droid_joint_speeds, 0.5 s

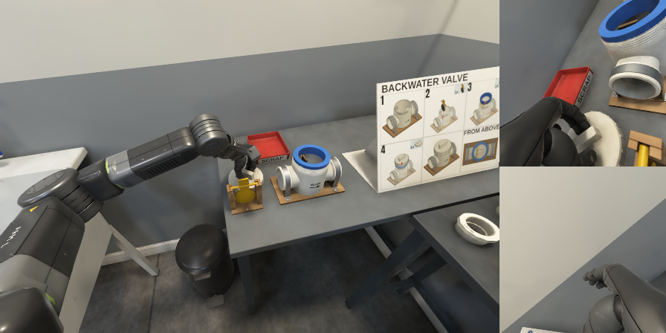R joints 66 96 -19 134 43 -89 149, 439 -469 381, 98 0 -21, -1 -100 -1, 96, tips 15 -12 123, 21 106 124, 4 106 125, -13 107 122, -28 104 102. L joints 80 49 -66 105 56 -73 40, 571 193 40, 0 1 -100, -97 23 1, 30, tips 15 -24 124, 24 -69 126, 6 -69 126, -10 -40 66, -21 -39 59. Torso joints 178. Base. Head 18 33. Camera 163 26 466, 69 26 -67, 30 -95 -5

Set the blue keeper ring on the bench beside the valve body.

[0.00, 0.00, 0.01, 0.00, 0.00, -0.01, -0.01, 0.00, 0.000, 0.000, 0.000, 0.000, 0.000, 0.000, 0.000, 0.000, 0.000, 0.000, 0.000, 0.000, 0.000, 0.000, 0.000, 0.29, -0.04, 0.07, -0.05, 0.27, -0.21, -0.13, 0.34, -0.001, 0.036, 0.000, 0.000, -0.038, 0.000, 0.000, -0.039, 0.000, 0.000, 0.000, 0.000, 0.000, 0.000, 0.000, -0.002, 0.000, 0.000, 0.000, 0.00, 0.00]
